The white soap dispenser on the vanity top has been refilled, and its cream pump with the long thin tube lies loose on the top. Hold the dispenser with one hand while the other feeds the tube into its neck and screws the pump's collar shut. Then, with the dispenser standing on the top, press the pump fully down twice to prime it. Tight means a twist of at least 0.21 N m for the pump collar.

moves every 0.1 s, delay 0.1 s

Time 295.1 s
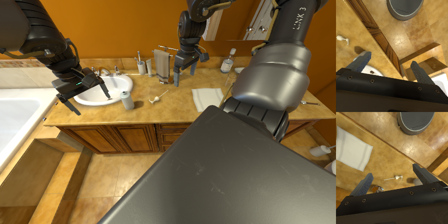C552 R523585368500600500432500427110e582499355 L430585328500600500432500427110e428497263

hold
R500502500 L500502500
R500507500e500508500 L500507500e500508500
R500515500e500515499 L500515500e500516500
R500522500e500522500 L500522500e500522500
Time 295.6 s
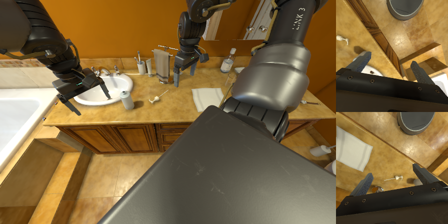C552 R523585368500600500432500427110e582498356 L431585328500600500432500427110e427496263

R500527500e500524502 L500527500e499524501
R500527499e500525502 L500527499e499524501
R500523499e500523501 L500524500e499522500
R500520499e500521500 L500520500e500521500
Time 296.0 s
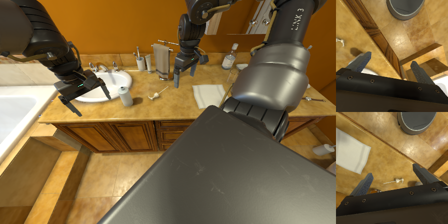C552 R523586368500600500432500427110e582498356 L431587328500600500432500427110e427496263

R500520500e500520500 L500519499e500520500
R500520500e500520500 L500520499e500520499
R500520500e500521500 L499521500e500521500
R499520500e500520499 L499520500e500521500
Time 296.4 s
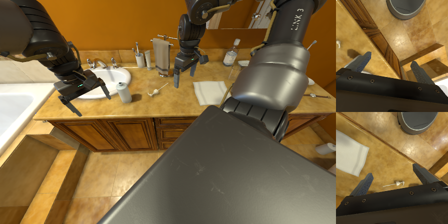C552 R523586368500600500432500427110e582498356 L431587328500600500432500427110e427496263

R499520500e500521500 L500520500e500521500
R500518499e500520499 L500518500e501520499
R500513499e501517497 L500513500e502516498
hold
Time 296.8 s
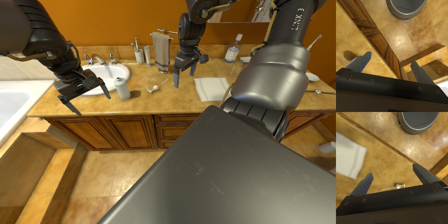C552 R523586368500600500432500427110e582498356 L430586328500600500432500427110e427496263

hold
L500500499
hold
R500501500
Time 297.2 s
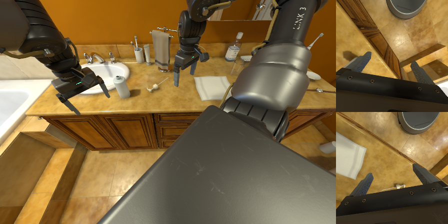C552 R523584368500600500432500427110e582498355 L430584328500600500432500427110e428496263

hold
R501500500
R501499502501499501500
R501498504501498502500
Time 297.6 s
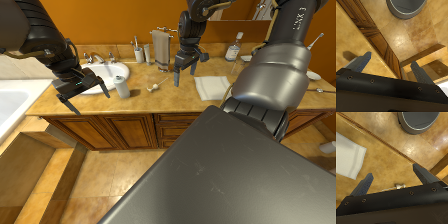C552 R523584368500600500432500427110e582499355 L430585328500600500432500427110e428496263

R501498506501497503500
R502497509502496503500e509503497
R502496511503495504500e511503495
R503495512504493505500e514504494
